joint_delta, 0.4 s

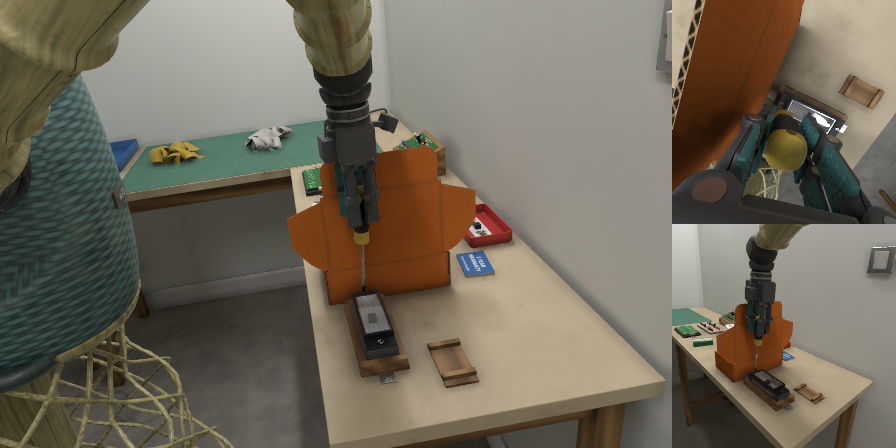R joints 125 33 56 125 -72 -60 -107, 569 -42 212, 1 6 -100, 12 -99 -6, 31. Torso joints 656. Camera 456 -809 549, 9 90 -42, 98 -15 -12

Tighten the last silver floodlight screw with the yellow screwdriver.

R519490475501517522692491 T499
